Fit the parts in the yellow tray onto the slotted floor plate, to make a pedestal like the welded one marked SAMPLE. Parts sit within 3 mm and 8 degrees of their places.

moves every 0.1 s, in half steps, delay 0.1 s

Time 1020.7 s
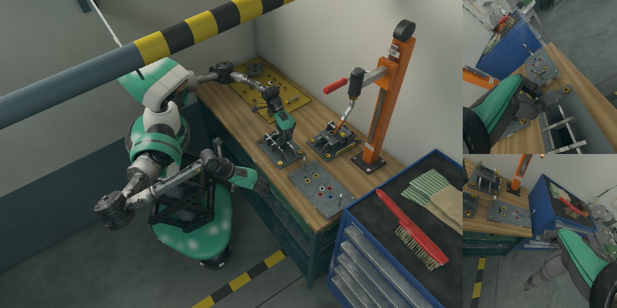C549 R480733410499600500600501500096t515488623i521606624m504606625r487607622l472604602e379697375 L519775502501600495448505585001t515461624i524445625m506446625r490457556l478458551e454737590

L500510504
L499504502
hold
hold
hold
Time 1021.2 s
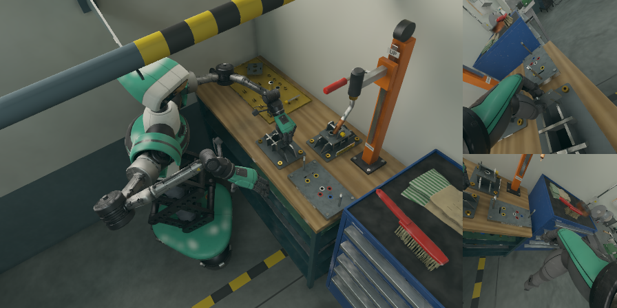C549 R480733410499600500600501499096t515488623i521606624m504606625r487607622l472604602e378697375 L519778502501600494448505585001t516462624i524445625m508446625r490457556l478458551e454738590

hold
L499500502508506497500
L499504502513512493500
L498506499510510494500
L498508499
L500514500
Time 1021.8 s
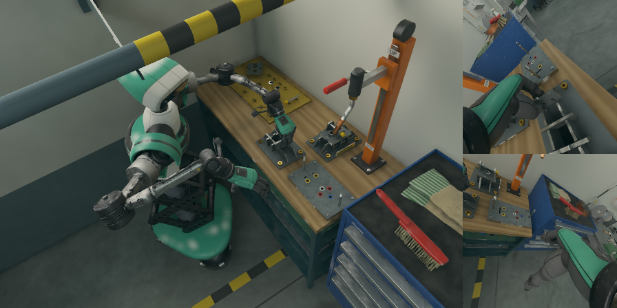C549 R480733410499600500600501499096t515488623i521606624m504606625r487607622l472604602e379697375 L519779502504600501453501589001t516462624i524445625m508446625r490457556l478458551e455737589

L499520502
L498520499
L498518499
L498516499
L499514502
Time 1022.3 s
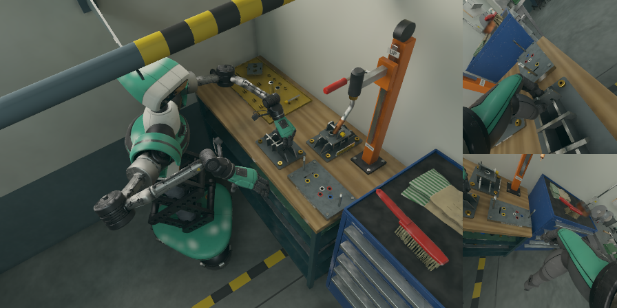C549 R480733410499600500600501499096t515488623i521606624m504606625r487607622l472604602e379697375 L519785502504600501453501589001t516462624i524445625m508446625r490457556l478458551e454740588

L500514500
L500518500
L499524502
L499522502
L499516502
